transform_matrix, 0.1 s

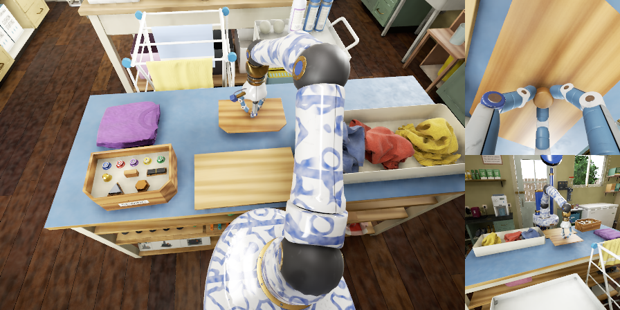R 631 5 70, 1 1 -100, 100 -3 1, 21, tips 0 -18 146, 17 10 146, -16 9 146. Base. Camera 10 144 736, 54 -5 -84, -10 -100 0
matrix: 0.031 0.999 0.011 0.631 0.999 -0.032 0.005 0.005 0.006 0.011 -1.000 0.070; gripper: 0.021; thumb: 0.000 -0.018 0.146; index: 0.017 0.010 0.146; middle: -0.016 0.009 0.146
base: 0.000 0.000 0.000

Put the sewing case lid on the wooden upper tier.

matrix: 0.031 0.999 0.010 0.628 0.999 -0.031 0.006 0.011 0.006 0.009 -1.000 0.132; gripper: 0.006; thumb: 0.000 -0.001 0.137; index: -0.005 -0.004 0.132; middle: 0.005 -0.003 0.132
